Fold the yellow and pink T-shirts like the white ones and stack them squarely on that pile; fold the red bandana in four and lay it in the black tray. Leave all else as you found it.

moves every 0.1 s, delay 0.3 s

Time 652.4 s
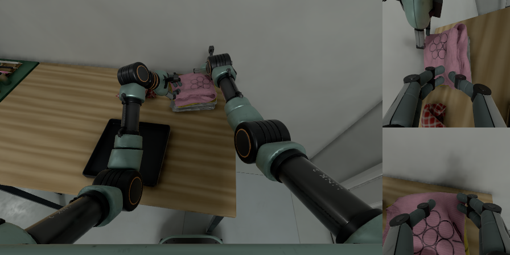C554 R514632422489566575599501514040t500471645i512528647m488528646e537590300 L483628388547568556508559420006t500513646i512489647m488489647e453614280 E500554

R509485484498497495500
R513486478497495494500
R515486474497494492500
R518487470496492491500
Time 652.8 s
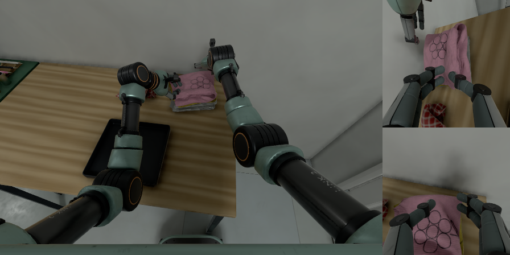C554 R515625420490567574599498515040t500471645i512528647m488528646e537593299 L483628388547568556508559420006t500513646i512489647m488489647e453614280 E500554

R520489467495491490500
R523490466495490489500
R523491465495489489500
R515493476496492493500
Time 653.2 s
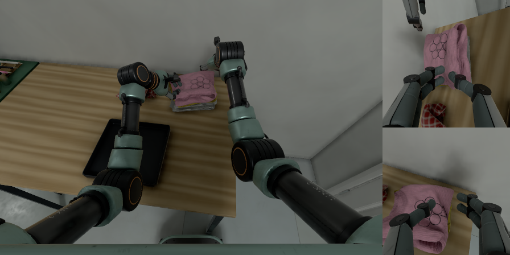C554 R520620412491570571597490523040t500471645i512528647m488528646e537601293 L483628388547568556508559420006t500513646i512489647m488489647e453614280 E500554

R505497491
L500499499
hold
hold
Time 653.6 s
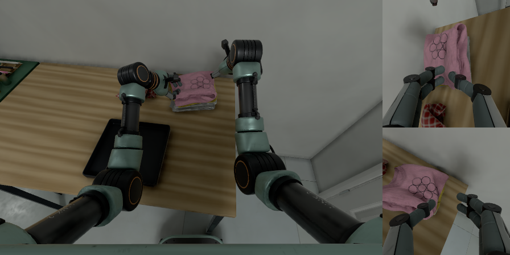C554 R529616398491576564590478538040t500471645i512528647m488528646e539607288 L483628388547568556508559420006t500513646i512489647m488489647e453614280 E500554

hold
R499499496499495495500m500499500 L500498496500503502500i500499500m500499500
R498500495498489491500 L500498495500506505500t500501500i500498500m500498500
R497500494497486489500 L500497495501507506500
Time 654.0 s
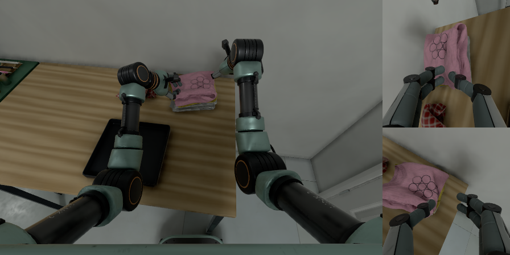C554 R529616397491577564590478539040t500471645i512528647m488528646e539607288 L483628388547568556508559420006t500513646i512489647m488489647e453614280 E500554

R497501494496485489500m500500501 L500498494501508506500t500501500
R497501494496485489500t500504500i500497500m500498500 L500498494500508506500
R497500494497485489500t500500501i500499500m500501500 L500497494500508506500t500501500i500499500m500499500
R497499495497485490500t500501500m500499500 L500497494500508506500
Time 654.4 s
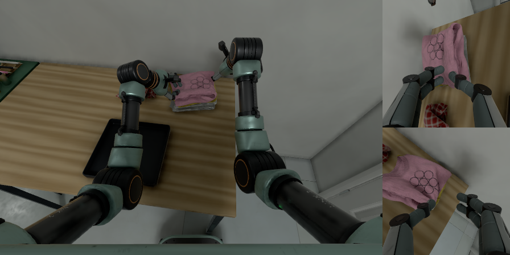C554 R529616396492578561583472548040t500471645i512528647m488528646e539606289 L483628387547570553502560420008t500513646i512488647m488488647e453614281 E500554

R498500494497485490500 L500497494501508506500t500502500i500498500m500498500
R498500494497485490500 L500498494501508506500
R497501494496484491500 L500498494500508505500
R497500494496484491500 L500497494500508505500
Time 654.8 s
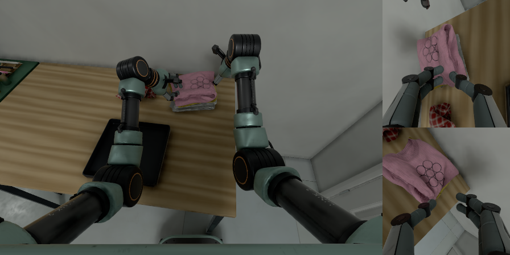C554 R527617394492583555563462568038t500472646i512527647m488527647e538604290 L483627384547575548485559421010t500514646i512487647m488487647e453613282 E500554

R497500494497484491500i500499500 L500498494500508505500t500501500i500499500m500499500
R497500494497484491500 L501498494500508505500
R497500494497484491500t500501500m500499500 L500497494501508505500t500502500i500498500m500498500
R497500494497484492500 L500497494501508505500t500501500
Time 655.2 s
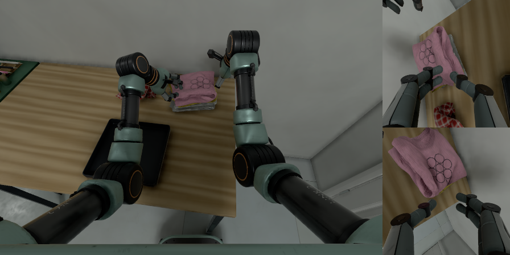C554 R526618392492587549540458582037t500473645i512527647m488527647e537602292 L482626382546578543472558424013t500516646i512485647m488486647e453611283 E500554

R497500494496484492500 L500497494500509505500t500501500
R497500494496484492500 L500498494500509505500
R497501494497484492500t500501500m500499500 L500498494500508505500t500501500i500499500m500499500
R497501494497483493500 L500498494500508505500
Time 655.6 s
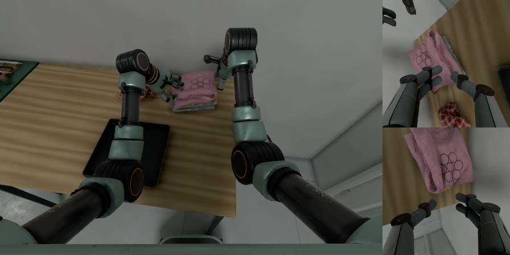C554 R525619389492590543514458590036t500473645i512526647m488526647e537601293 L483626380545581538459556428016t500517646i512484647m488484647e454610284 E500554

R498500494496483493500 L500497494500508505500t500502500i500498500m500498500
R498500495496483493500 L500498494500508504500
R497500494497483493500 L500498494500509504500
R497501494497483494500i500499500 L500498494500509504500
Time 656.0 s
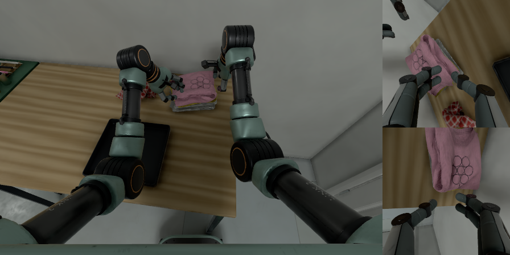C554 R524620387493593537488463592035t500474645i512526647m488525647e536599294 L483626378543584532446553434018t500518646i512483647m488483647e455609286 E500554

R497500494496483494500 L500498494500509504500t500501500i500499500m500499500
R498500494496483494500i500499500 L500498494500508504500
R497500494497483494500 L500497494500508504500t500502500i500498500m500498500
R497501494496483495500 L501497494500509504500
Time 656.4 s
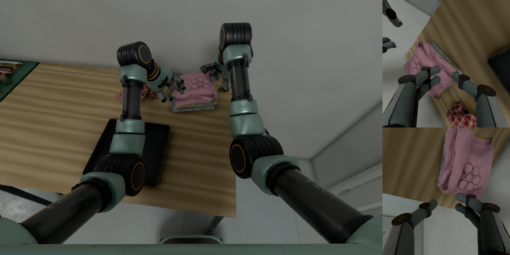C554 R523620385494595530462470587034t500474645i512526647m488525647e535597295 L483625375542587527435549442021t500520646i512482647m488482647e455608287 E500554

R497501494496482495500 L501497494500509504500
R497500494496482495500t500504499i500497499m500497499 L500498494500509504500
R497500494496483495500t500500501i500500501m500499500 L500498494499509504500t500501500i500499500m500499500
R497500494496483496500t500503500i500498500m500497500 L500498494499509503500
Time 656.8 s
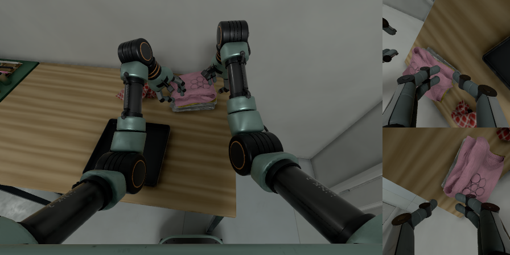C554 R522621383496597525441477578034t500474645i512525646m488525647e535595296 L482625373540589523427546449023t500521646i512480647m488480647e456606288 E500554

R497501494496482496500t500499500i500501500m500501500 L500498494500509503500t500502500i500498500m500498500
R497501494496482496500i500499500m500500501 L500498494500509503500
R497500494496482497500t500499500m500501500 L500498494499508503500
R498500494496482497500 L500498494499508503500
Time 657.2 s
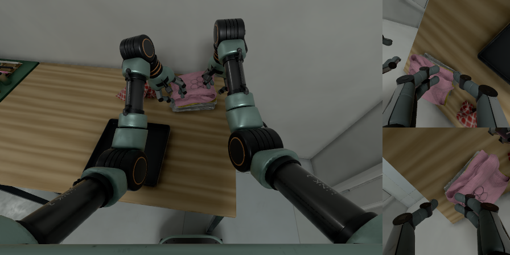C554 R520621381497598518422486562031t500476646i512524647m488524646e534593298 L483624371537591517418541459026t500522646i512479647m488479647e456605289 E500554

R498500494496483497500m500499500 L500498494499508503500
R498500496497490498500 L500498496500506502500
hold
hold
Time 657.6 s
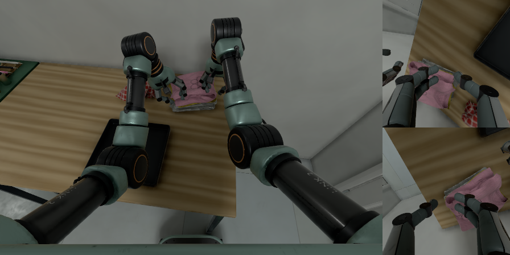C554 R519622379498599511407495536031t500475645i512523647m488524647e534591299 L482624369535593511412537471029t500524646i512478647m488478647e457604290 E500554

R501499498
hold
hold
B500501500
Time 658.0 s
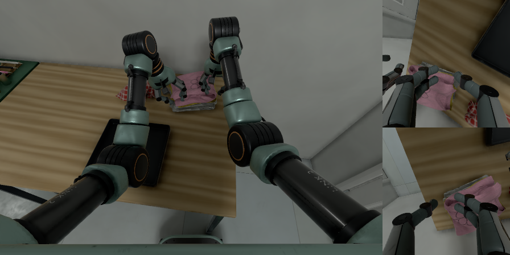C554 R519622378499600508404497528031t500475645i512523647m488523647e533590299 L482624368534594509410535475029t500524646i512477647m488478647e457603291 E500554

B500509499
B499523498
B498538496
B497550495
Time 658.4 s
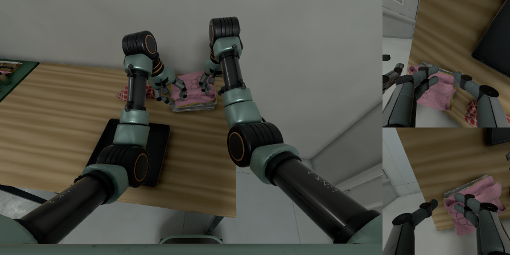C554 R519622378499600508404497528031t500475645i512523647m488523647e533590299 L482624368534594509410535475029t500524646i512477647m488478647e457603291 E500554

B497557495
B498559495
B498552495
L503499500 B498540496
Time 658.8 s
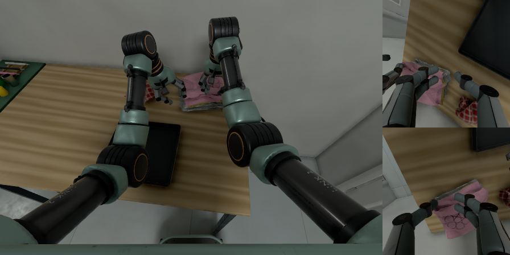C554 R518622378499600508404497528031t500475645i512523647m488523647e535590299 L482624368534594509410535475029t500524646i512477647m488478647e459603291 E500554

B499526497
B501511499
B507501505
B517498514
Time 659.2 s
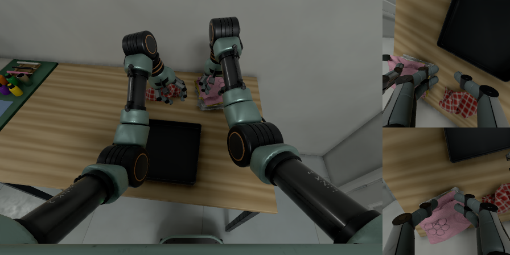C554 R520622378500600508404498528031t500475645i512523647m488523647e537590299 L483624368535593509410536475029t500524646i512477647m488478647e461603291 E500554

B529500524
R496501503500499500500 B541501532
R495501503 B549502538
B553502541
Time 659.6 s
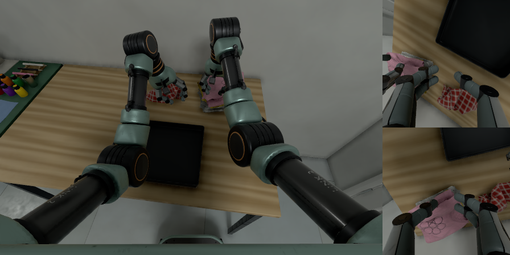C554 R519622379499600508404497528031t500475645i512523647m488523647e533591299 L482623369534594510410535476029t500524646i512477647m488478647e457603292 E500554

B555502543
B555501544
B551501541
B545502537
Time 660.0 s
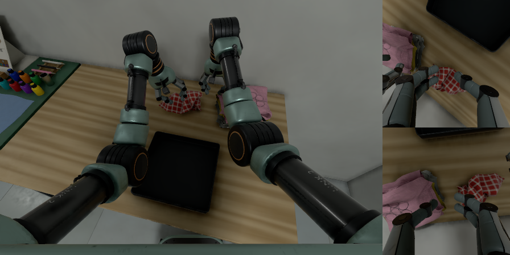C555 R519623378499600508404497528031t500475645i512523647m488523647e535590295 L482624368534594509410535475029t500524646i512477647m488478647e459603288 E500554

B537501530
B526501521
B515500512
hold
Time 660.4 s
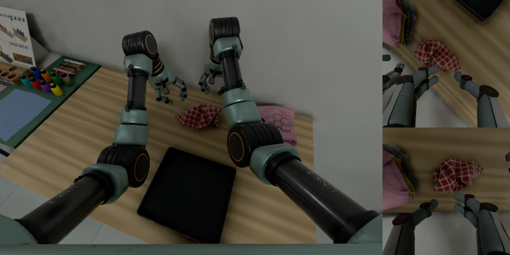C555 R518623377499600508404497528031t500475645i512523647m488523647e534590296 L482624368534594509410535475029t500524646i512477647m488478647e458603288 E500554

hold
hold
hold
hold
